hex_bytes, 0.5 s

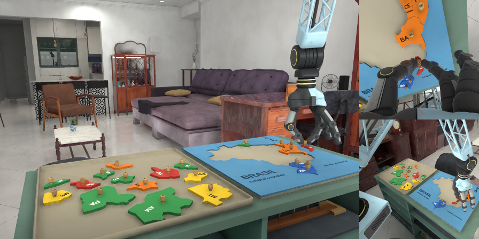R 432 251 946, 5 100 -1, 100 -5 -4, 6, tips 0 -16 175, 30 94 176, 0 13 178, -30 94 177. Base. Camera 326, 0 19 98, 100 1 0

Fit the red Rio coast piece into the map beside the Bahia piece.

8558B98657F67EFCA7FFF800800800800800800800800800800800800800800800
